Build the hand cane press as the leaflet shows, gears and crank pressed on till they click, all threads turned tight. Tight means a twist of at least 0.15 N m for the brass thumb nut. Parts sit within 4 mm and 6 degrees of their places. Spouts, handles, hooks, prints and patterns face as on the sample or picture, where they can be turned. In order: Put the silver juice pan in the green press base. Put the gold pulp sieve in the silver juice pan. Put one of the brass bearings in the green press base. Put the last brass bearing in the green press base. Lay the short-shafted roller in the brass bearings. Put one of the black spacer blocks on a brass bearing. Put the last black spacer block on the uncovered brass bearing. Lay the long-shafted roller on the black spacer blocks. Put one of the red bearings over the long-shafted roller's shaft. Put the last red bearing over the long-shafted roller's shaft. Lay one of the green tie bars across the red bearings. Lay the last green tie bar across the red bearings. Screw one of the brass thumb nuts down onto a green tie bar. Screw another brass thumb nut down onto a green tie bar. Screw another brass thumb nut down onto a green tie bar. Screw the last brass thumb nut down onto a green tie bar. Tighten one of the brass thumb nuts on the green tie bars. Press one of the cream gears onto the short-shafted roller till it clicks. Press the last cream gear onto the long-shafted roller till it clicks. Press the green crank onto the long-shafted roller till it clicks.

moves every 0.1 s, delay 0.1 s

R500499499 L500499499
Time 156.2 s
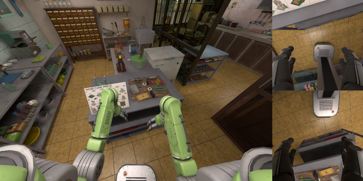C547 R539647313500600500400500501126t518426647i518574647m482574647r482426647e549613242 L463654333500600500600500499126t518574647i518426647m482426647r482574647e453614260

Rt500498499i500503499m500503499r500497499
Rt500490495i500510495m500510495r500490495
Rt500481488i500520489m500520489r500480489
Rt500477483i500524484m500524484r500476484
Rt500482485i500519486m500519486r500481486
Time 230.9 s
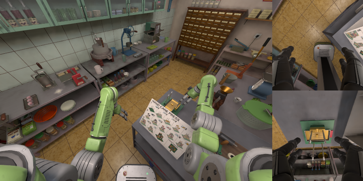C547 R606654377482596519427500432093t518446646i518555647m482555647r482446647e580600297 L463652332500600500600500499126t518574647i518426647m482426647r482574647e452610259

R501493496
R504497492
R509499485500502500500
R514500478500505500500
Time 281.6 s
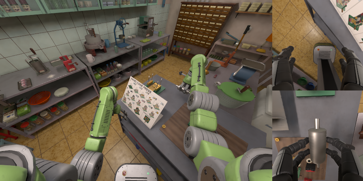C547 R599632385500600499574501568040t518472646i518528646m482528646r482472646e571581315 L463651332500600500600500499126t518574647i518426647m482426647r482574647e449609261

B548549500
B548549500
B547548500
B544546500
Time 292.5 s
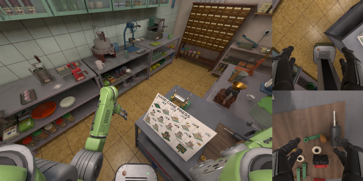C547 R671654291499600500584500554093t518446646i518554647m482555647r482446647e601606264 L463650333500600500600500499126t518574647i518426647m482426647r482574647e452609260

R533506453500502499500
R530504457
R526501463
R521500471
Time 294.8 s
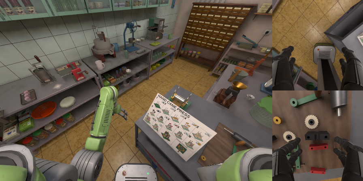C547 R694663262499600500586501552093t518446646i518554647m482555647r482446647e617601252 L463650333500600500600500499126t518574647i518426647m482426647r482574647e452609260

R499518500500500499500
R499514500
R498510499
R499504499
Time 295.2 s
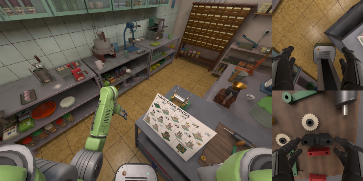C547 R694671262500600500586500552093t518446646i518554647m482555647r482446647e617604252 L463650333500600500600500499126t518574647i518426647m482426647r482574647e452609260

hold
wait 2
Rt500509500i500495500m500495500r500505500
hold
Rt500506500m500495500r500505500
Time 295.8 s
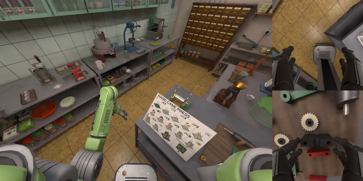C547 R694672262500600500586500552089t518448647i518553647m482554647r482447647e617604252 L463650333500600500600500499126t518574647i518426647m482426647r482574647e452609260

Rt500501500i500495500m500495500r500505500
Rt500499500m500495500r500505500
Rt500501500i500495500m500495500r500505500
Rt500497500i500501500m500495500r500505500
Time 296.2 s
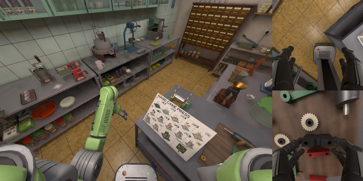C547 R694672262500600500586500552080t518453647i518548647m482547647r482453647e617604252 L463650333500600500600500499126t518574647i518426647m482426647r482574647e452609260

Rm500495500r500505500
Rm500495500r500505500
Rm500495500r500505500
Rm500495500r500505500
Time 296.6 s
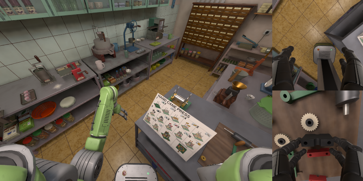C547 R694672262500600500586500552083t518450647i518549647m482541647r482459647e617604252 L463650333500600500600500499126t518574647i518426647m482426647r482574647e452609260

Rm500495500r500505500
Rm500495500r500505500
Rm500495500r500505500
Rm500495500r500505500
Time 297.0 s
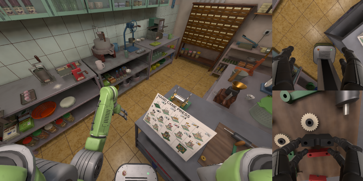C547 R694672262500600500586500552083t518450647i518549647m482536647r482465647e617604252 L463650333500600500600500499126t518574647i518426647m482426647r482574647e452609260

Rm500495500r500505500
Rm500495500r500505500
Rm500495500r500505500
Rm500495500r500505500
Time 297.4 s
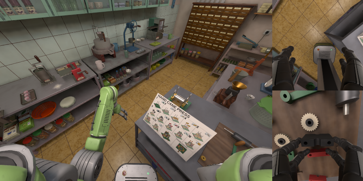C547 R694672262500600500586500552083t518450647i518549647m482530647r482470647e617604252 L463650333500600500600500499126t518574647i518426647m482426647r482574647e452609260

Rm500495500r500505500
Rm500495500r500505500
Rm500495500r500505500
Rm500495500r500505500
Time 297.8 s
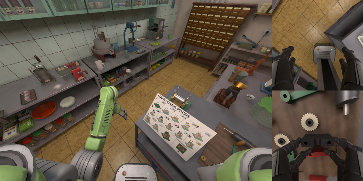C547 R694672262500600500586500552083t518450647i518549647m482524647r482476647e617604252 L463650333500600500600500499126t518574647i518426647m482426647r482574647e452609260

Rm500495500r500505500
Rm500495500r500505500
Rm500495500r500505500
Rm500495500r500505500
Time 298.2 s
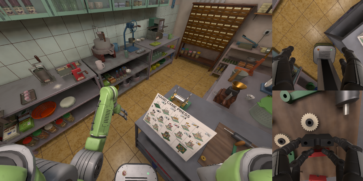C547 R694672262500600500586500552083t518450647i518549647m482518647r482482647e617604252 L463650333500600500600500499126t518574647i518426647m482426647r482574647e452609260

Rm500495500r500505500
Rm500495500r500505500
Rm500495500r500505500
Rm500495500r500505500
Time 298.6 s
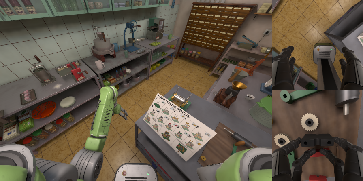C547 R694672262500600500586500552083t518450647i518549647m482512647r482488647e617604252 L463650333500600500600500499126t518574647i518426647m482426647r482574647e452609260

Rm500494500r500506500
Rt500503500i500499500m500499499r500501499
Rt500518499i500478498m500482490r500518490
Rt500504500i500498500m500497500r500503500
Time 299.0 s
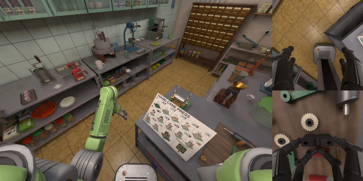C547 R694672262500600500586500552082t518450647i518549647m482507647r482493647e617604252 L463650333500600500600500499126t518574647i518426647m482426647r482574647e452609260

Rt500507500i500490500m500492497r500508497
Rt500522497i500469495m500475485r500525485
Rt500535492i500450485m500461469r500539469
R499497499t500538490i500446482m500458466r500541466
R499492499t500539490i500445481m500458466r500542466
R497485500
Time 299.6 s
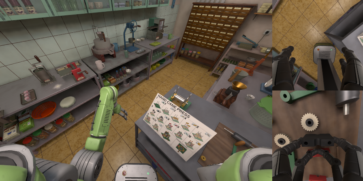C547 R694672262500600500586500552074t518456646i518546646m482505645r482496645e617604252 L463650333500600500600500499126t518574647i518426647m482426647r482574647e452609260

R496476503e498498502
R490472512e494500506
R482472525
R474473536500499500500
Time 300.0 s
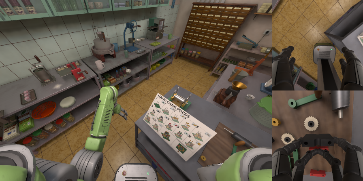C547 R692663264500600500586500552074t518456646i518546646m482504645r482496645e615604253 L463650333500600500600500499126t518574647i518426647m482426647r482574647e452610260

R469472541500498501500
R467472544500498501500
R465474545
R464479546501498501500
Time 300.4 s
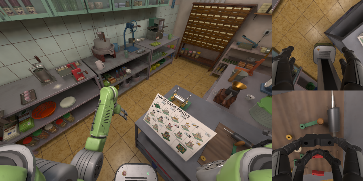C547 R680652281501600500584499554074t518456646i518546646m482504645r482496645e607604260 L463651333500600500600500499126t518574647i518426647m482426647r482574647e452610260

R463482547
R463485548500498501500
R462487549500498501500e483495520
R462489549500498501500
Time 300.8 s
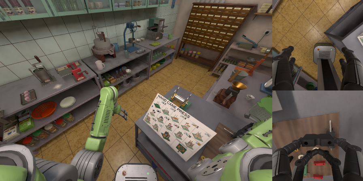C547 R665644301501600500583499556074t518456646i518546646m482504645r482496645e598601268 L463651333500600500600500499126t518574647i518426647m482426647r482574647e452610260

R463490548500498501500
R463489549501497501500
R463488548501497500500
R463488548501497500500
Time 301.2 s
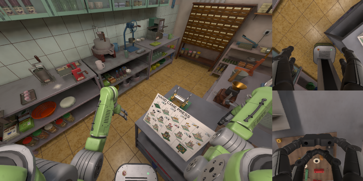C547 R649640323500600500581500559074t518456646i518546646m482504645r482496645e591598277 L463651333500600500600500499126t518574647i518426647m482426647r482574647e452610259

R463487548
R464486547500497501500e491487526
R465485547500496500500
R466485546501496500500
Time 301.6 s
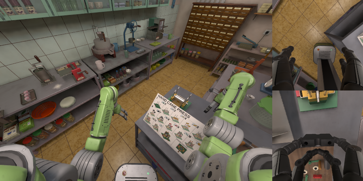C547 R636636341501600500579500561074t518456646i518546646m482504645r482496645e586592287 L463650333500600500600500499126t518574647i518426647m482426647r482574647e452610259

R468485543501496500500
R473487536501497500500
R478489528501497500500
R484492520
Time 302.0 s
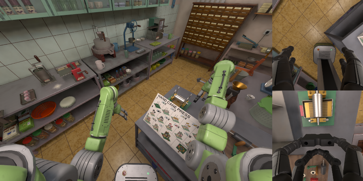C547 R621629362501600499575500566074t518456646i518546646m482504645r482496645e582585298 L463650332500600500600500499126t518574647i518426647m482426647r482574647e452609259

R490494512501499500500
R494496506
hold
hold
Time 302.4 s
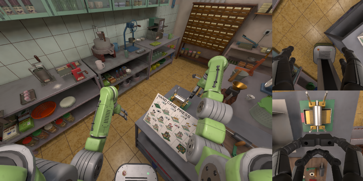C547 R616627369500600500574500568074t518456646i518546646m482504645r482496645e580582302 L463650332500600500600500499126t518574647i518426647m482426647r482574647e452609259

hold
hold
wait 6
R497500501
R494501504500499500500
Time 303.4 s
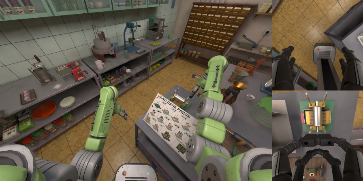C547 R616627369500600500574500568074t518456646i518546646m482504645r482496645e580582303 L463650332500600500600500499126t518574647i518426647m482426647r482574647e452609259

R494503504
R495504503
R497504501
R498504499
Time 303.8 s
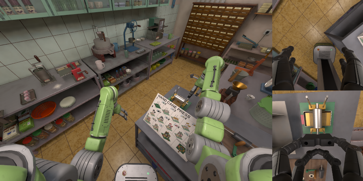C547 R614629371500600500573500568074t518456646i518546646m482504645r482496645e580582304 L463650332500600500600500499126t518574647i518426647m482426647r482574647e452609259

R499504498
R499504498
R499503498e501505502
R499502499e501504502
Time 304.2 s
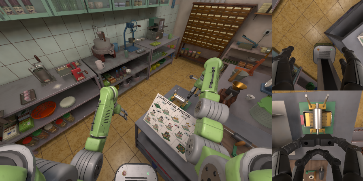C547 R614631371500600500573500568074t518456646i518546646m482504645r482496645e580584304 L463650332500600500600500499126t518574647i518426647m482426647r482574647e452609259

Re501501502
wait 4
R499498498
hold
R499499498
hold
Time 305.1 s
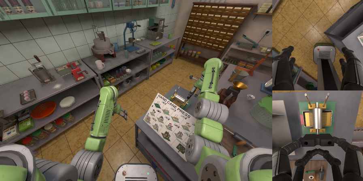C547 R614632371500600500573500568074t518456646i518546646m482504645r482496645e580585304 L463650332500600500600500499126t518574647i518426647m482426647r482574647e452609259

hold
R498501499
R498506499
R499513498
